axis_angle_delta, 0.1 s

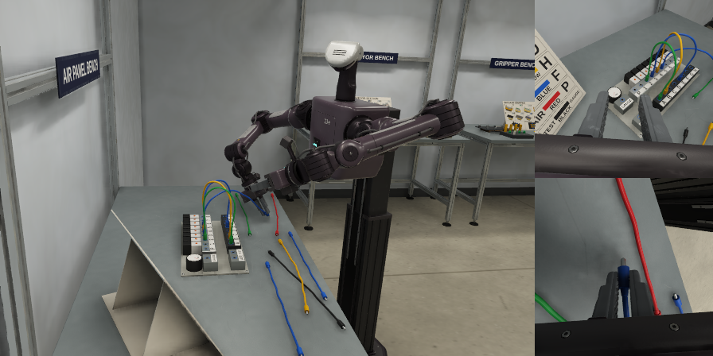R 255 -215 40, -41 35 -84, -67 51 54, 12. L 498 310 346, 44 -76 -47, -87 -50 0, 33. Base. Camera 947 1416 742, -37 -88 -30, -93 38 5

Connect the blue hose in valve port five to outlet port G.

right position: 3.4 0.4 1.3; rotation: -0.30 -0.91 -0.30 10.1; gripper: 0.0
left position: 0.0 0.0 0.0
base: 0.0 0.0 0.0
